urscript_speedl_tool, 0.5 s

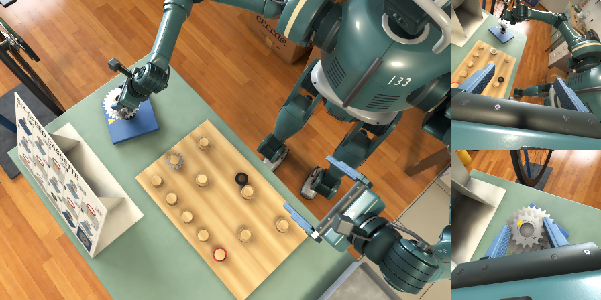R -307 936 489, -64 76 14, 23 1 97, 61. L 174 635 147, -49 53 70, 66 -30 69, 110. Base. Camera 1084, 2 95 32, 100 -2 0

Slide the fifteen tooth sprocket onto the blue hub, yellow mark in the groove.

speedl(in_tool([-0.006, 0.001, 0.005, 0.00, 0.00, 0.00]), a=5) # right
rq_move(140) # right
speedl(in_tool([0.000, 0.000, 0.000, 0.00, 0.00, 0.00]), a=5) # left
rq_move(0) # left
set_base([0.000, 0.000, 0.000])
